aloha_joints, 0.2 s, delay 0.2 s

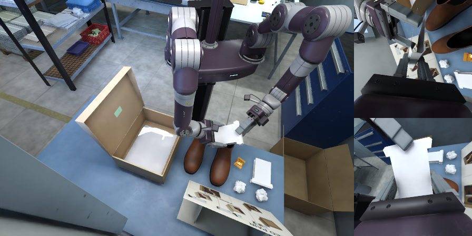R joints 7 42 41 89 -101 -60 -156, 399 -39 1051, 0 86 -52, 96 -14 -23, 84. L joints 0 41 19 125 -60 -55 74, 417 31 1093, 37 -71 -60, -9 62 -78, 28. Torso joints 905. Base. Camera 760 -332 1727, -58 13 -80, 17 99 4
[0.001, 0.707, 0.327, 2.179, -1.047, -0.959, 1.285, 0.29, 0.120, 0.731, 0.724, 1.553, -1.764, -1.048, -2.717, 0.89, 0.905, 0.000, 0.000, 0.000]

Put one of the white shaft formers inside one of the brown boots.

[0.000, 0.707, 0.331, 2.180, -1.039, -0.963, 1.275, 0.26, 0.120, 0.731, 0.724, 1.553, -1.764, -1.048, -2.717, 0.87, 0.905, 0.000, 0.000, 0.000]
